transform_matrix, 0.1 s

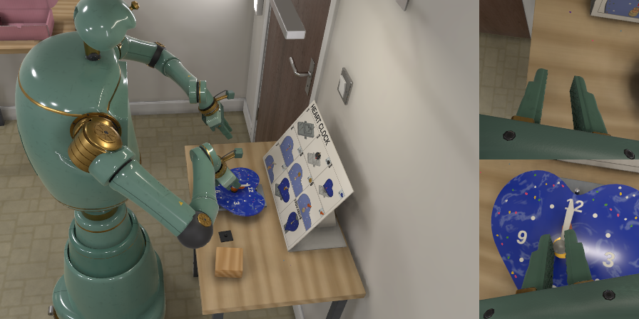R 448 -72 80, 54 23 -81, 40 -92 0, 14. L 464 166 91, 54 -6 -84, -12 -99 0, 26. Base. Camera 185 -1157 1252, 17 70 -69, 98 -17 7
right matrix: 0.742 0.400 0.538 0.448 0.327 -0.917 0.231 -0.072 0.585 0.004 -0.811 0.080; gripper: 0.014
left matrix: 0.835 -0.123 0.536 0.464 -0.106 -0.992 -0.062 0.166 0.540 -0.005 -0.842 0.091; gripper: 0.026
base: 0.000 0.000 0.000

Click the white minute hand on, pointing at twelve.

right matrix: 0.750 0.400 0.527 0.448 0.330 -0.917 0.226 -0.073 0.573 0.004 -0.819 0.072; gripper: 0.000
left matrix: 0.836 -0.123 0.535 0.465 -0.106 -0.992 -0.062 0.166 0.539 -0.005 -0.843 0.091
